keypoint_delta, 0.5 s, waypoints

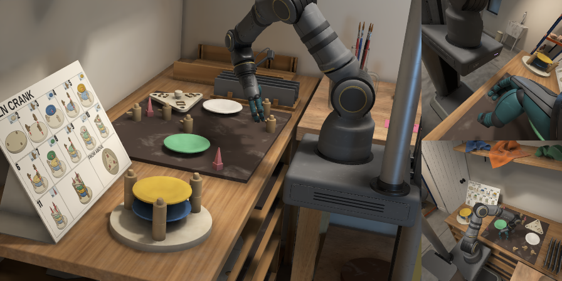R 180 624 1710, 39 92 11, -10 16 -98, 39, tips 12 14 104, 18 65 105, 4 65 105. Base. Camera 1589, 2 39 92, 100 -6 0

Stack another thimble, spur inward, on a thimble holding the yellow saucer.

R528510646517508435479489434t500500500i500500500m500500500 B500500500
